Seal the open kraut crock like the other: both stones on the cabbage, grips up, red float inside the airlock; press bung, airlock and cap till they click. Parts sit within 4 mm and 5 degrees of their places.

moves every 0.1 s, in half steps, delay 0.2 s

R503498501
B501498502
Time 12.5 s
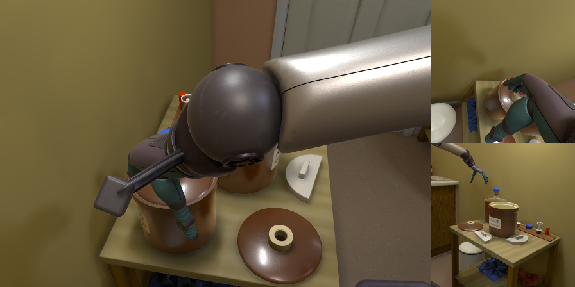C543 R480593318500600500432500573096t515488623i521606624m504606625r487607622l472604602e587517298

B504491506
B509482513
B514473519
B518466525
B522459530
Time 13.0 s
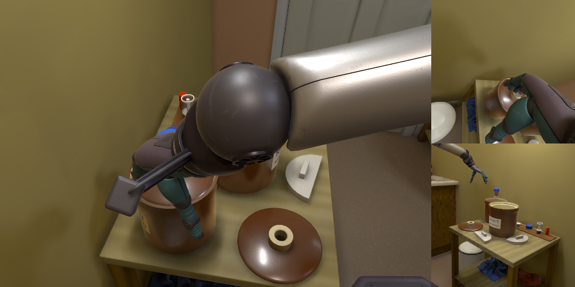C543 R482593319500600500430500571096t515488623i521606624m504606625r487607622l472604602e589517301

B525453535
B528448538
B530444541
B531441543
B532440545
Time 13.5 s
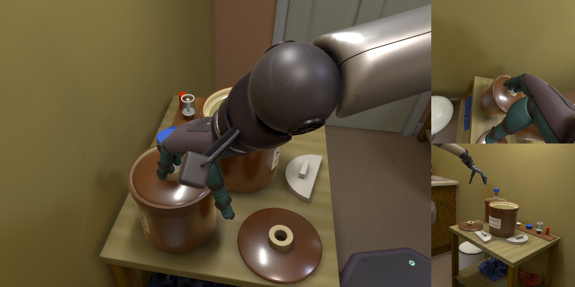C543 R493593326500600500420500560096t515488623i521606624m504606625r487607622l472604602e602517324

B533440545
B532441544
B531443542
B529446540
B526451536
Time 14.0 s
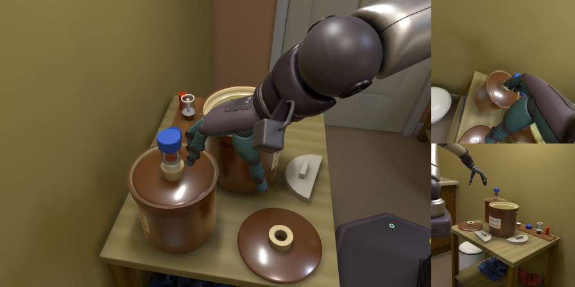C543 R504593336500600500411500546096t515488623i521606624m504606625r487607622l472604602e611517352

B522457532
B519464527
B515471522
B510479515
B506487509
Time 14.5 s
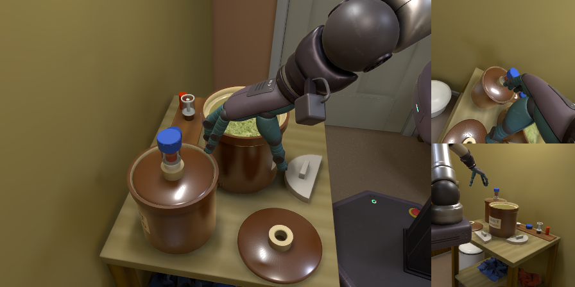C543 R510593343500600500407500536096t515488623i521606624m504606625r487607622l472604602e615517371

hold
hold
hold
hold
hold
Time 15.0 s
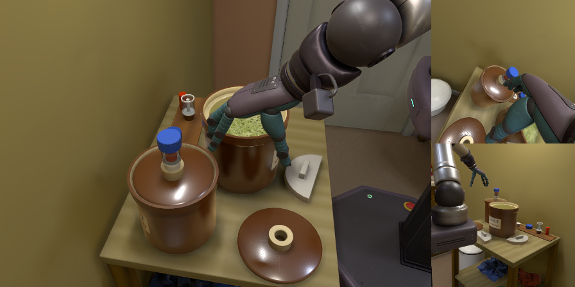C543 R511593344500600500406500534096t515488623i521606624m504606625r487607622l472604602e616517374

hold
Re489496514
Re481490526
R503498501e474488535
Re474488535
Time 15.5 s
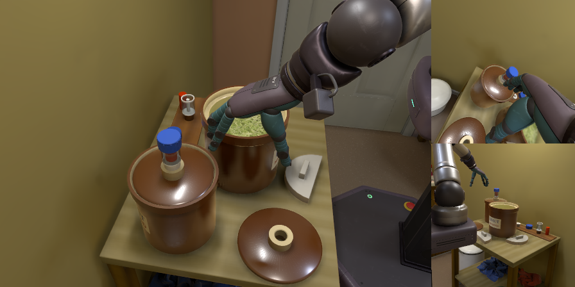C543 R511593344500600500406500534096t515488623i521606624m504606625r487607622l472604602e615516376

Re472490536
R506498504e478490534
R521496517500506500500e498484529
R541496534500512500500
R568494555500522500500
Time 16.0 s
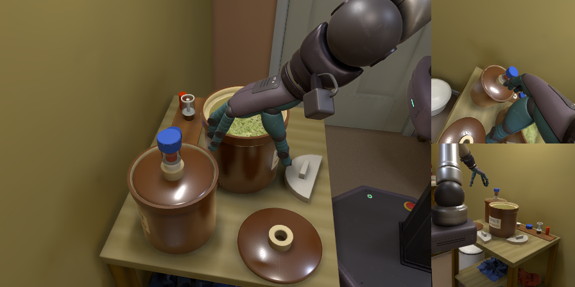C543 R512593345500600500406500535096t515488623i521606624m504606625r487607622l472604602e610513384

R587496569500530500500
R596496580500538500500
R599496581500542500500
R597496582500544500500
R596496580500544500500
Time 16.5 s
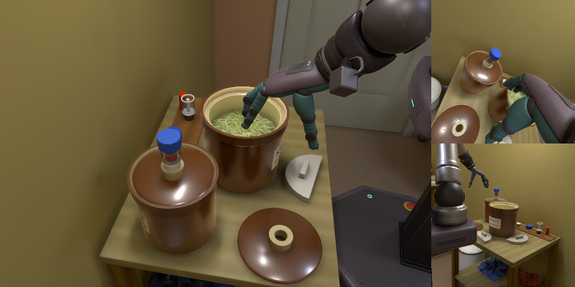C543 R529592359500600500416500555096t515488623i521606624m504606625r487607622l472604602e622505391

R597496582500544500500
R597496582502542499500
R594496579501538497500
R586496572501534497500
R570496559500526500500
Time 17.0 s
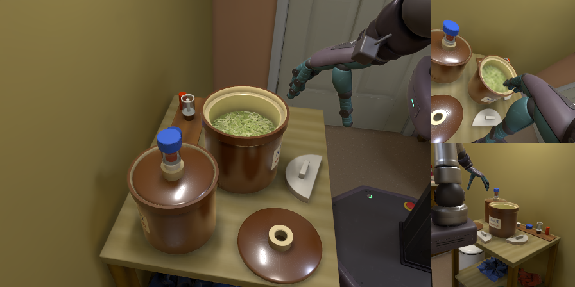C543 R549592376499600500437500578096t515488623i521606624m504606625r487607622l472604602e634499401

R552498545500518500500
R531498526
hold
hold
hold
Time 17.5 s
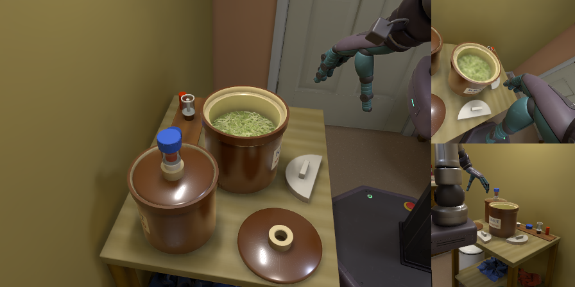C543 R559591384499600499448500585096t515488623i521606624m504606625r487607622l472604602e639497409

hold
hold
hold
R502498504
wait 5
Ri501500500r500489501l500498501
Ri502500500m501500500r500458494l502476507
Rm502500500r502436467l506446496
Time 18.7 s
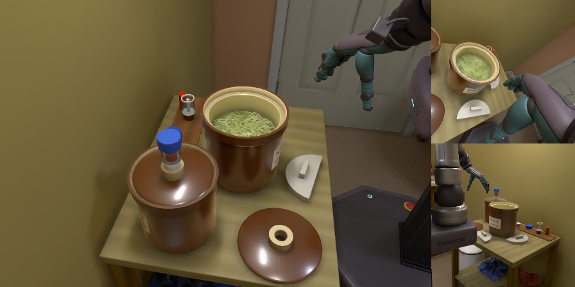C543 R559591385500600500448500585096t515488623i521606624m504606625r487606622l472604602e639497409

Ri502500500m502500500r503448447l507438468
Rr502477454l504461454
Rr501497475l502488462
Rr500500493
Rt500501500i500499500m500499500r500499497
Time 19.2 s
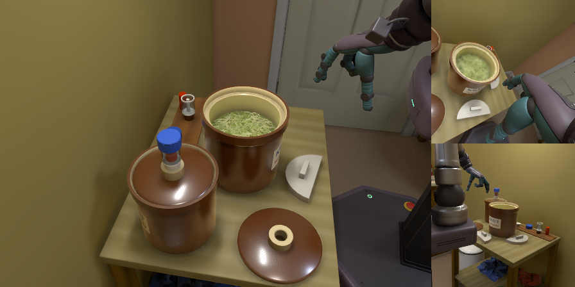C543 R559591385500600500448500585096t515488623i524605624m506606625r490541571l478538570e639497409

R502514505500498500500t500512501i500485501m500488500l500500498
R500536511500492500500r500500499
R497568519500484500500t500514501i500487500m500488500
R495596524500474500500t500512500i500489500m500488500
R499614529500468500500t500513500i500488500m500488500
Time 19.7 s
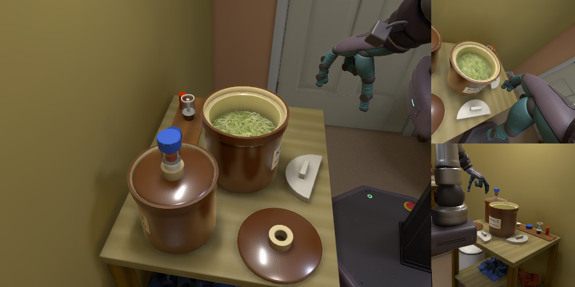C543 R559593385500600500447500584083t515497624i524593626m506597625r490540566l478539560e638497409

R502622530500462500500t500513500i500488500m500488500
R507624530500460500500t500512500i500490500m500488500
R507624530500458500500t500509500i500495500m500493500
R502624530500460500500t500502500i500497500m500495500e459544400
R491620530498460501500t500502500m500497500
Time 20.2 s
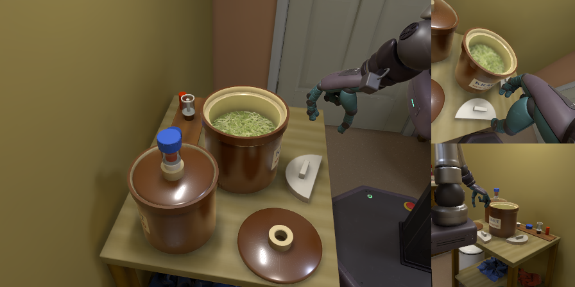C543 R558617391500600500428500570048t515515624i524576625m506580625r490540566l478539560e633499401

R487606525498466501500t500504499i500496499m500496499r500500499l501500499
R490582522499476498500t500502500i500499500m500498500r500500499l501500500
R498562520501486497500t500507499i500496500m500496499l500500499e537634329
R493546514500490500500t500499500i500501500m500501500r500500501e552652340
R486538508499488503500i500501500m500501500e548654365
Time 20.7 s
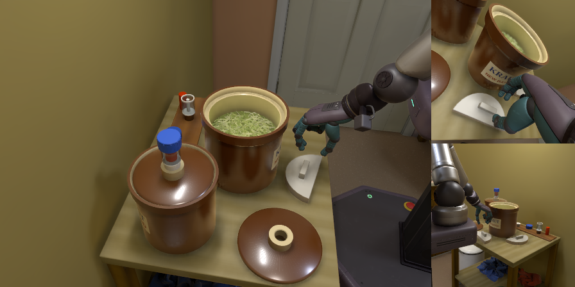C543 R557641396500600500412501548036t515521624i524572625m506573625r490540566l479539560e626514373

R486534502500490504500e530628408
R491534504l501500501e513594444
R497524503e504556470
R501514502
Rr500500499
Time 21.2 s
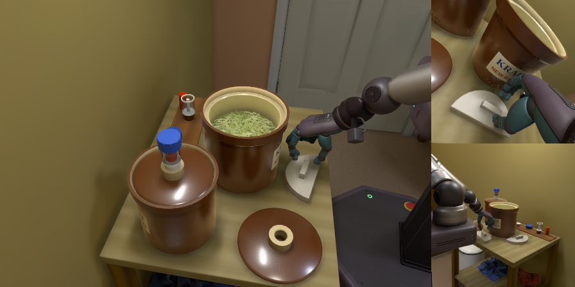C543 R555651398500600500409500542037t515521624i524573625m506573625r490540567l479539559e634545346

hold
hold
R500516500t500504500i500496500m500496500
R499530498497498499500
R499538498i500495500m500496500
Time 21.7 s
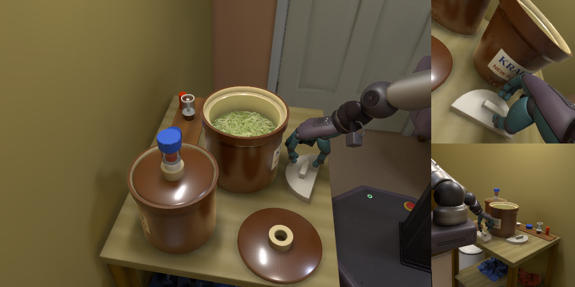C543 R555653398500600500409500542036t515521624i524572625m506573625r490540566l479539560e634546345

R499532498t500503500i500495500m500496500
R500520500500500500500t500503500m500496500
Ri500495500m500496500
Rt500503500i500495500m500496500
Rt500503500i500495500m500496500
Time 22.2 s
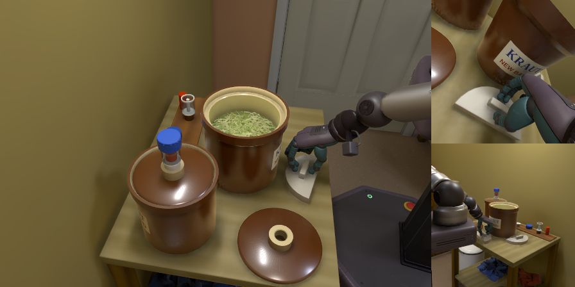C543 R554659397500600500409501541024t515526624i524565625m506566625r490540566l479539560e633554342

R501500502t500503500i500495500m500496500
Rt500503500i500495500m500496500
Rt500503500i500495500m500496500
Rt500499500i500495500m500496500
Ri500499500m500496500
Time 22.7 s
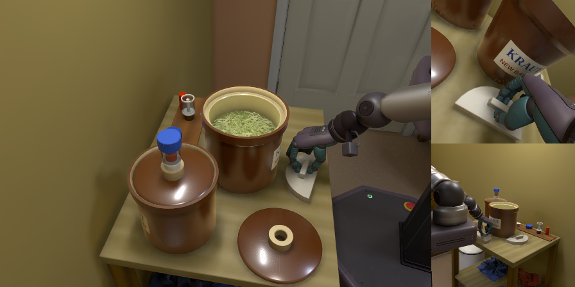C543 R554659398500600500409500541014t515530624i524558626m506560625r490540566l479539560e633554342

Rm500496500
Rm500495500
Rt500505499i499496499m500499499
Rt501514497i498492498m500495497r500501498l500500498
Rt502522493i498489496m500493495r500500497l500500497
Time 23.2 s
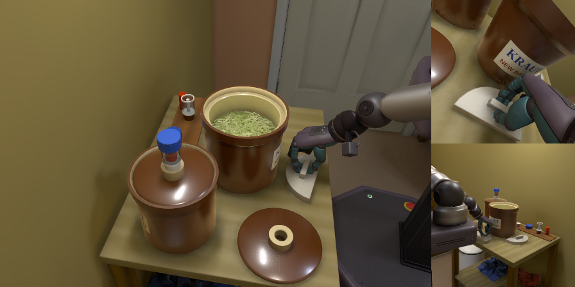C543 R554659398500600500409500541013t515528624i524556626m506556626r490540566l479539560e633554342

Rt502523492i498489495m500491495r500500497
Rt502523492i498488495m499490495r500500497l501500497
Rr500500497e492488506
Rr500500497l501501498e482470514
Rr500500497l500500498e472458521
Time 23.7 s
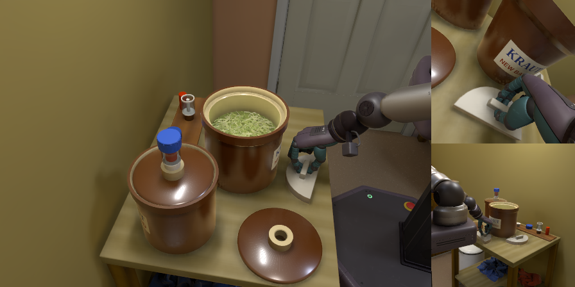C543 R554659398500600500409500541010t515530624i525554625m506555624r490540562l479539556e633554342

R501496502e472454525
R503478501r500501497l500500498e482440530
R503454501e496418541
R509416500500498500500
R515386500500496500500r499501499l500501499
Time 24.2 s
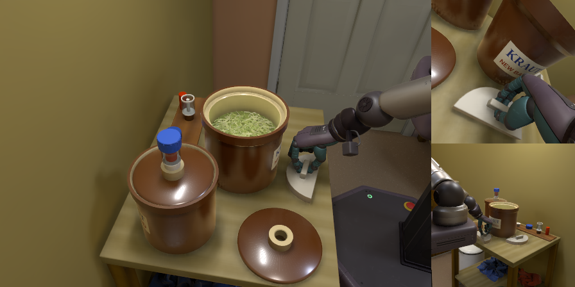C543 R555656397501600500409501541010t515530624i525554625m506555625r490541558l479540553e629543348

R519372498500490500500
R517370499500486500500
R513376499499482498500t503523492i496488495r500501499l500501499
R504378500499482498500e529380721
R495378502499480498500e533414710
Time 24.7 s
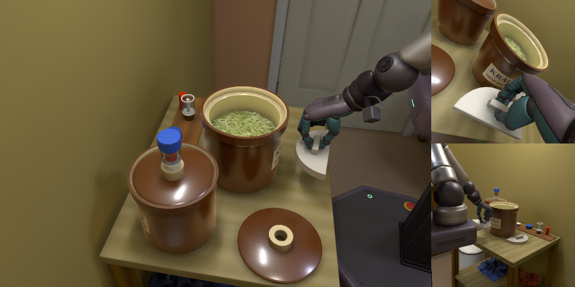C543 R558632397501600500406501535010t515530624i525554625m506555625r490542557l478541552e634508380

R481378506501480497500e537446680
R459384511501480497500e528470634
R435400515500482500500m500491496r500501499e511488574
R413424521500486500500e483500516
R392448523e453508477
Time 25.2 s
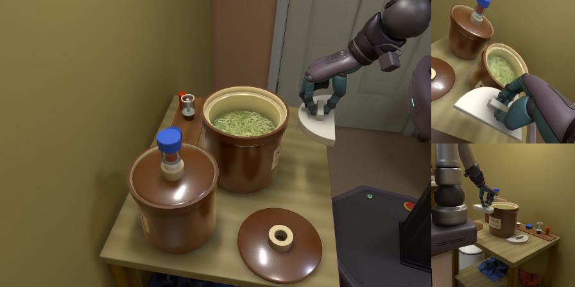C543 R552608399502600501402502522010t515530624i524555625m506555625r490542556l478542551e640496414

R379470527e426516460
R373488529
R373500529
R373506529
R380510526
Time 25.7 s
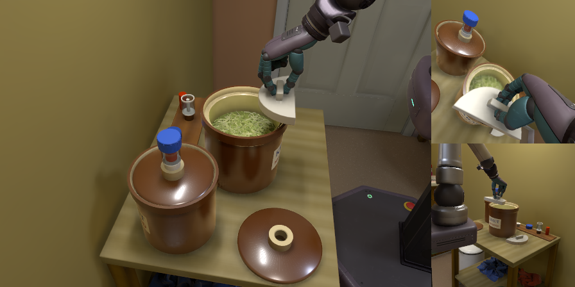C543 R526602404503600501402503518010t515531624i524555625m507556625r490543556l478542551e625499408

R393512525
R423514518
R456516510
R485514505
hold
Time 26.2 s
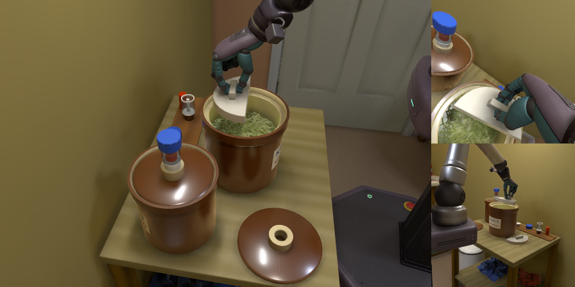C543 R505606408503600501402503518010t515531624i524555625m507556625r490543556l478542551e607506407

hold
hold
R503496501
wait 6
R504502500498502501500
R504510500496504502500
R504520500
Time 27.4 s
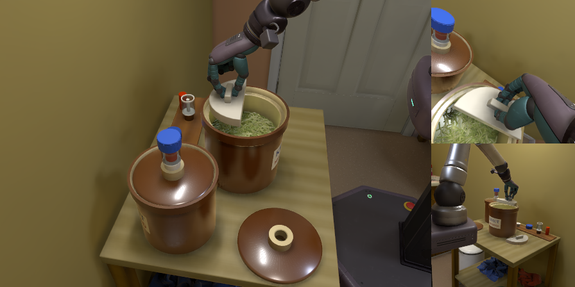C543 R505607408502600501402502518010t515531624i524555625m507556625r490543556l478542551e606507406

R503528501498504501500
R503538501
R503544501
R503550501
R503550501
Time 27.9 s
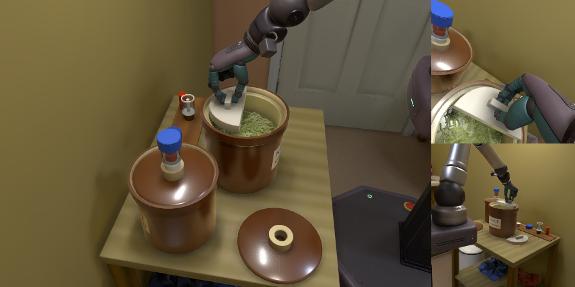C543 R505614408502600499402502521010t515531624i524555625m507556625r490543556l478542551e603509404

R503546501
R503536501
R503524501t504523492
R503516501
hold
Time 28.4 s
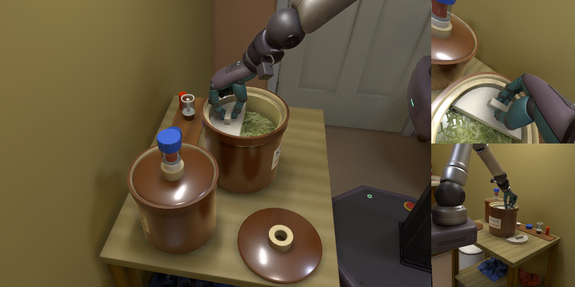C543 R505624408502600499402502521010t515531624i524555625m507556625r490543556l478542551e597513402

hold
hold
R503502501t502512497i499494498m499495498
R503498501t500501500i500500501m500500501
R503482501t500498500i500502500m500502500
R504466505500496500500t500496500i500504500m500504500
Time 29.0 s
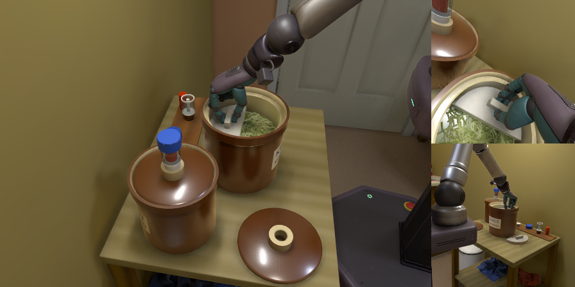C543 R505625408501600499402502521011t516529624i524555626m506556625r490543556l478542551e597513402

R515446524500486500500t500491499i501514499m500513499r500499502l500499501
R525434548500472500500t500487499i500516499m500516499r500498506l500500503
R532436569500462500500t500493500m500513500r500499504l500499503
R532446578500458500500t500499500i499506500r500497504l501498506e540468637
R529458581501454502500r500499505e537482630
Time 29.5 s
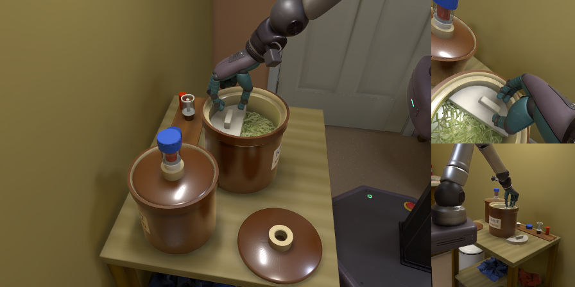C543 R508616414502600500400502508039t515518624i524571625m506572625r490541560l478541554e603507416

R527470582501452502500l500500503e531494622
R523482584499452503500l500500502e525504622
R523494584498452501500r500500502e519516623
R521510583498452501500
R521522578499450503500r500500501l501500501
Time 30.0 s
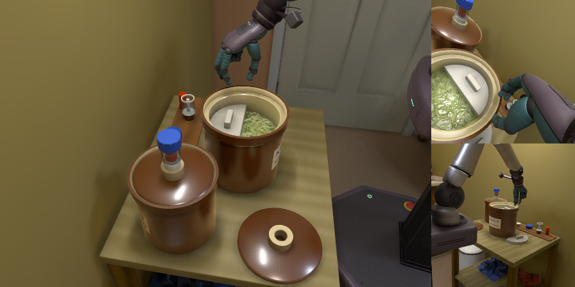C543 R513610431501600500403501474038t516520624i524573625m506573625r490540565l478539559e609505442

R522536569499450503500
R522546560499452503500
R523558549500452500500
R523568538500452500500
R526576526500452500500
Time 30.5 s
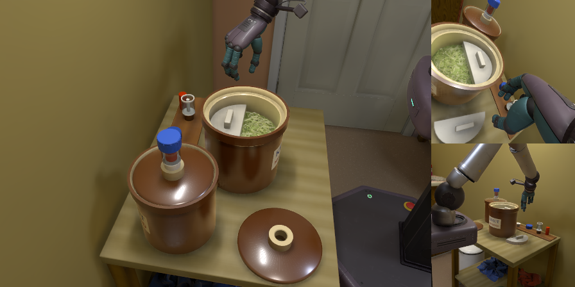C543 R517617444500600500417500444038t516520624i524573625m506573625r490540566l479539560e610512462

R527580517500452500500
R529584502500452500500
R531590495500454500500
R529594487500456500500
R527594486500458500500
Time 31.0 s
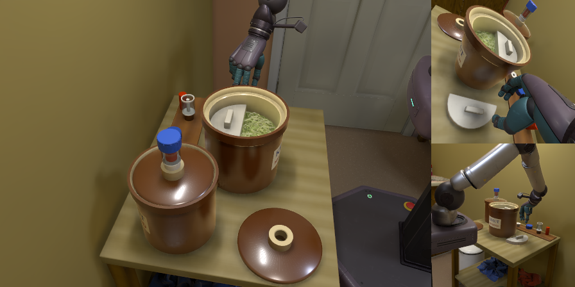C543 R523636448500600500445501417038t516520624i524573625m506573625r490540566l479539560e604529480

R519582488500468500500
R512566493
R505540498501492502500
hold
hold
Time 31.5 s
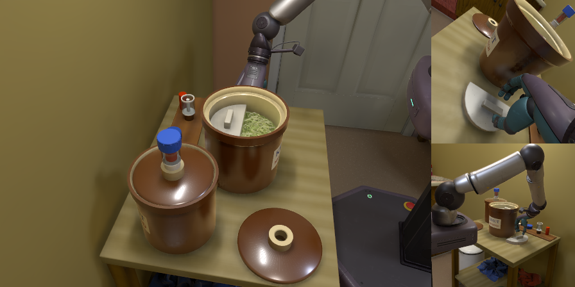C543 R526652446500600500463500407038t516520624i524573625m506573625r490540566l479539560e598542485

hold
hold
R501512497497500499500t499504500i500495500m500495500
R502526495497502499500
R502534495i500495500m500495500
R503530497t500503500i500495500m500495500
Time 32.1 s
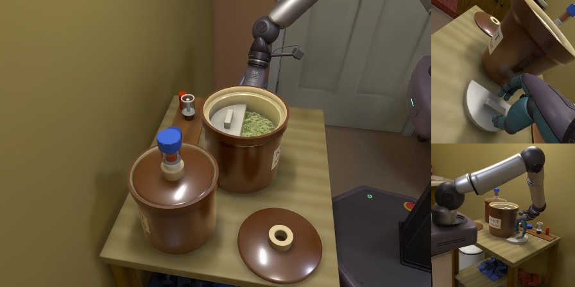C543 R526654446500600500464500407034t515522624i524571625m506571625r490540566l479539560e598543486

R502518499t500503500i500495500m500495500
Ri500495500m500495500
Rt500503500i500495500m500495500
Rt500503500i500495500m500495500
Rt500504500i500494500m500495500
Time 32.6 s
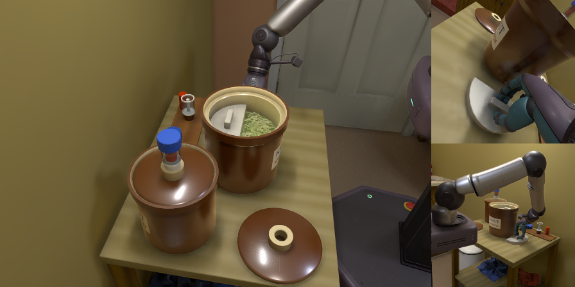C543 R526659446500600499463500407021t515526624i524562626m506563625r490540566l479539560e596547487

Rt500504500i500494500m500495500
Rt500504500i500494500m500495500
Rt500499501i500500499m500495500
Rt500505499i499497499m500498499
Rt501515496i498493497m499495497r500500498l500500498
